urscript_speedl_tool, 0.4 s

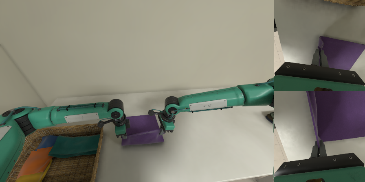R 144 546 330, -13 99 -8, -11 6 99, 3. L -69 539 304, 13 99 -6, -10 7 99, 5. Base. Head -5 36. Camera 645, 0 59 81, 100 0 0

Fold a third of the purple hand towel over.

speedl(in_tool([-0.006, 0.063, 0.052, 0.61, 0.01, 0.03]), a=5) # right
rq_move(254) # right
speedl(in_tool([0.008, 0.063, 0.064, 0.61, 0.00, -0.05]), a=5) # left
rq_move(255) # left
set_base([0.000, 0.000, 0.000])
set_head([0.00, 0.00])
